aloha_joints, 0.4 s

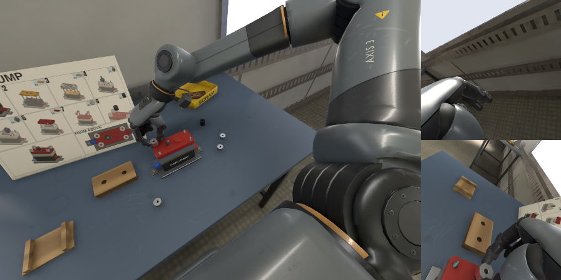R joints 121 73 -127 111 -29 37 121, 474 -60 938, -1 -1 -100, 19 98 -1, 6, tips 16 31 123, 25 62 125, 6 45 63, -14 43 56. L joints -35 59 64 135 61 -101 45, 312 566 1011, 0 1 -100, -70 -71 -1, 96, tips 17 13 122, 29 -106 123, 6 -107 125, -18 -107 121. Torso joints 532. Base. Camera 117 -41 1285, 57 -35 -74, -52 -85 0
[-0.617, 1.036, 1.123, 2.348, 1.056, -1.761, 0.778, 1.00, 0.017, 0.013, 0.122, 0.029, -0.106, 0.123, 0.006, -0.107, 0.125, -0.018, -0.107, 0.121, 2.116, 1.269, -2.211, 1.939, -0.503, 0.646, 2.112, 0.06, 0.016, 0.031, 0.123, 0.025, 0.062, 0.125, 0.006, 0.045, 0.063, -0.014, 0.043, 0.056, 0.532, 0.000, 0.000, 0.000]

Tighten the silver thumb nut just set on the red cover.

[-0.617, 1.036, 1.123, 2.349, 1.056, -1.762, 0.778, 1.00, 0.017, 0.013, 0.122, 0.029, -0.106, 0.123, 0.006, -0.107, 0.125, -0.018, -0.107, 0.121, 2.133, 1.279, -2.228, 1.958, -0.522, 0.609, 2.165, 0.11, 0.016, 0.028, 0.123, 0.025, 0.065, 0.125, 0.006, 0.045, 0.064, -0.013, 0.043, 0.056, 0.532, 0.000, 0.000, 0.000]
